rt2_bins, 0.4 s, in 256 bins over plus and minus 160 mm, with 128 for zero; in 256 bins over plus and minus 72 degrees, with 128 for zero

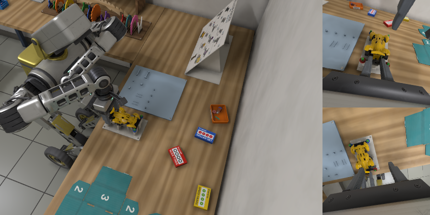R 408 -149 157, 11 1 -99, 8 -100 0, 68. L 349 -96 75, 81 6 -59, 8 -100 0, 23. Base. Camera 784 -617 1034, -20 54 -82, 91 41 5

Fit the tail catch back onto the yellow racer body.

0 105 81 169 129 117 128 97 128 128 127 128 128 128 254 128 128 128
